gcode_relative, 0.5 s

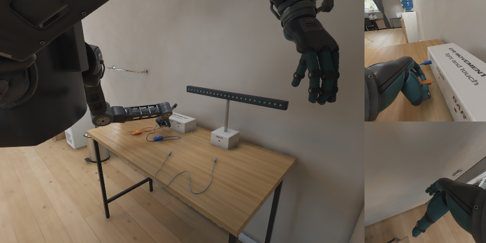R 619 -144 449, 8 6 -99, -13 -99 -7, 96, tips 15 -12 123, 21 106 124, 4 106 125, -13 107 122. L 338 738 31, 36 33 -87, 68 -74 0, 1, tips 18 -35 106, 19 -57 108, 7 -45 63, -10 -43 55. Base. Camera 311 -525 523, 10 94 -34, 99 -10 0

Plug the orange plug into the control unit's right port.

T2 G91 G1 X2.8 Y3.3 Z-0.2 A0.0 B0.0 C0.0 S0.0
